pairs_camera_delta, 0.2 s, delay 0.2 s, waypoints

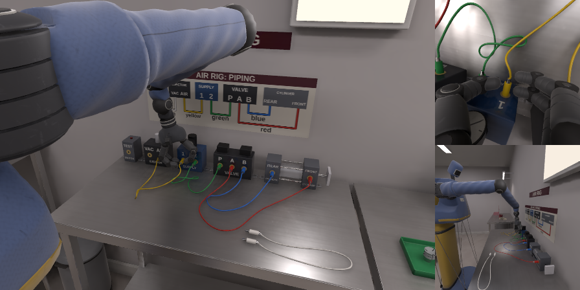R -150 78 1210, 22 88 42, -97 14 20, 23, tips 0 -24 159, 15 22 160, -15 22 160. Base. Camera 636, 1 -90 -43

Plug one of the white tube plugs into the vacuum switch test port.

position x=+1 y=-10 z=-10 grip=-1 thumb thumb_x=+0 thumb_y=+0 thumb_z=-1 index index_x=+0 index_y=+0 index_z=+0 middle middle_x=+0 middle_y=+0 middle_z=+0 | base forward=+0 left=+0 turn_left=+0.0
